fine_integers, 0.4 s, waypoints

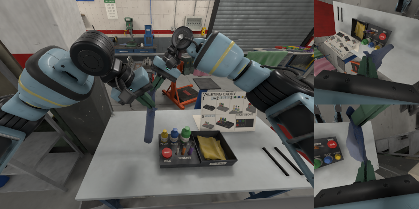R 498 -9 1227, -9 52 -85, 0 85 52, 4. L 387 3 1231, 21 -52 -83, 0 85 -53, 4. Base. Camera 100 -5 1454, 79 -4 -62, -5 -100 0
49798,-893,122728,295,-29417,-8337,374,38722,268,123095,-878,28189,-8070,384,0,0,0

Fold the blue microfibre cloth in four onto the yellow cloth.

49748,-898,122683,289,-29398,-8282,406,38634,237,123080,-878,28185,-8078,387,178,-6394,-19
